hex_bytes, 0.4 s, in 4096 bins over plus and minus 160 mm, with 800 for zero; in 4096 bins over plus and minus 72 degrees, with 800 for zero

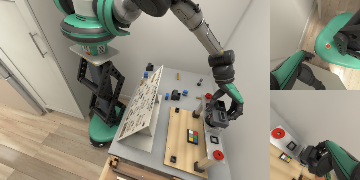R 361 424 294, -27 90 -34, 92 14 -36, 51, tips 15 15 124, 21 81 125, 4 81 126, -12 80 121, -27 78 109. L -384 967 971, -46 76 -46, -65 -64 -41, 96, tips 15 12 123, 21 -106 124, 4 -106 125, -13 -107 122, -28 -104 102. Base. Camera 1484, 2 72 70, 100 -3 0

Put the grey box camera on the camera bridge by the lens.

8377F486F80A7ED7CE9EF800800800800800800800800800800800800800800800800800800800800800000800800800800800800800800800800800800800800800800800800
